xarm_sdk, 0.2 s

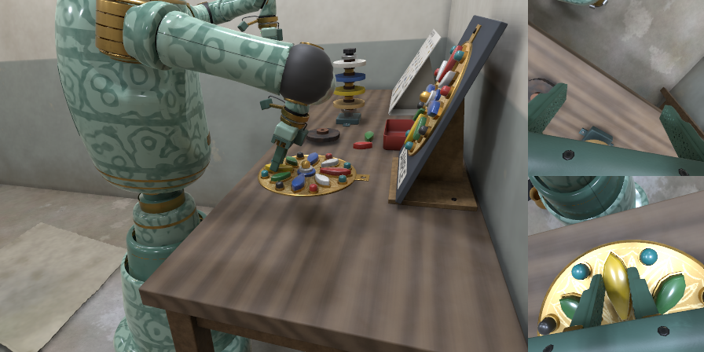R 327 -45 25, -36 11 -92, 38 92 -4, 28. L 352 359 221, 1 0 -100, 0 100 0, 110. Base. Camera 281 -929 388, 1 91 -41, 100 -5 -8
right.set_servo_cartesian([327.2, -44.6, 24.5, -177.6, -22.2, 156.8])
right.set_gripper_position(216)
left.set_servo_cartesian([352.5, 358.9, 220.9, 179.9, 0.7, -180.0])
left.set_gripper_position(850)
base.move(0.0, 0.0, 0.0)

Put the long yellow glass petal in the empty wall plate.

right.set_servo_cartesian([327.4, -44.6, 24.1, -177.6, -22.1, 156.8])
right.set_gripper_position(332)
left.set_servo_cartesian([352.7, 358.9, 220.9, 179.9, 0.7, -180.0])
